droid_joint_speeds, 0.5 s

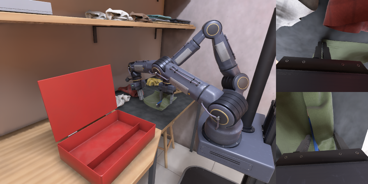R joints -42 43 -28 106 0 41 115, 429 -74 18, 0 0 -100, -100 9 0, 68. L joints -18 78 8 32 -20 95 21, 582 -1 19, -31 2 -95, -9 -100 1, 3. Torso joints 440. Base. Camera 57 845 471, 51 -77 -38, -83 -56 2

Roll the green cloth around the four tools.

[-0.02, -0.17, 0.03, -0.06, -0.10, 0.23, -0.03, 0.39, 0.00, 0.00, 0.00, 0.00, 0.00, 0.00, 0.00, 0.97, -0.001, 0.000, 0.000, 0.000]
